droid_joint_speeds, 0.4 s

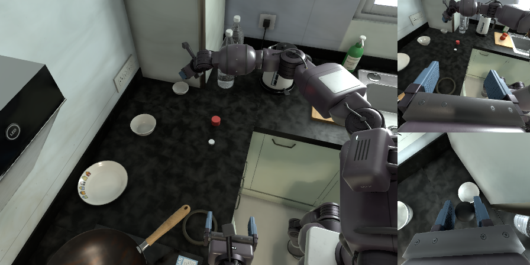R joints 91 74 -59 64 59 -54 -134, 912 -524 168, 61 -27 -74, -40 -92 0, 40. L joints 16 109 21 132 -8 27 -76, 549 181 354, 20 -93 -30, -98 -19 -8, 94. Torso joints 109. Camera 538 435 1050, 19 -57 -80, -96 -29 -2

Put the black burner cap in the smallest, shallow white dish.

[0.14, -0.22, -0.05, -0.52, 0.14, 0.09, -0.33, 0.98, 0.00, 0.02, -0.03, -0.01, 0.06, 0.00, -0.07, 0.00, 0.002]
